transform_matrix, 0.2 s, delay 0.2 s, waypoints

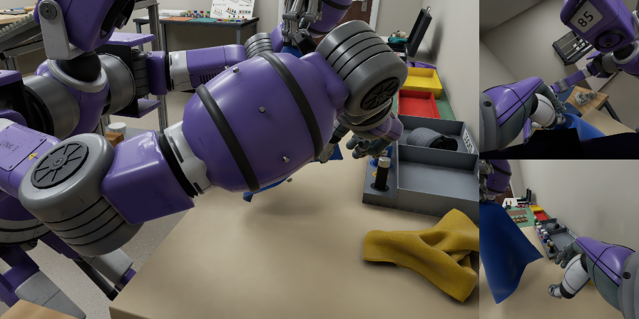R 592 -20 207, -39 34 -86, 66 75 0, 44, tips 15 17 124, 24 76 126, 6 76 125, -10 40 66. L 483 107 342, -12 -40 -91, 28 86 -42, 0, tips 14 -38 125, 24 -51 126, 6 -51 126, -10 -43 55. Base. Camera 629 -566 455, -30 84 -45, 94 34 0
right matrix: -0.641 0.662 -0.388 0.592 0.566 0.749 0.344 -0.020 0.518 0.001 -0.855 0.207; gripper: 0.044; thumb: 0.015 0.017 0.124; index: 0.024 0.076 0.126; middle: 0.006 0.076 0.125; ring: -0.010 0.040 0.066
left matrix: -0.952 0.278 -0.124 0.483 0.305 0.864 -0.400 0.107 -0.004 -0.419 -0.908 0.342; gripper: 0.000; thumb: 0.014 -0.038 0.125; index: 0.024 -0.051 0.126; middle: 0.006 -0.051 0.126; ring: -0.010 -0.043 0.055
base: 0.000 0.000 0.000

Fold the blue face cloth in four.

right matrix: -0.656 0.622 -0.427 0.598 0.522 0.783 0.338 0.018 0.545 -0.001 -0.838 0.199; gripper: 0.045; index: 0.024 0.077 0.125; middle: 0.006 0.078 0.125
left matrix: -0.953 0.275 -0.126 0.483 0.302 0.865 -0.401 0.107 -0.001 -0.420 -0.907 0.341; thumb: 0.019 -0.069 0.110; index: 0.019 -0.036 0.119; middle: 0.005 -0.035 0.117; ring: -0.010 -0.042 0.056
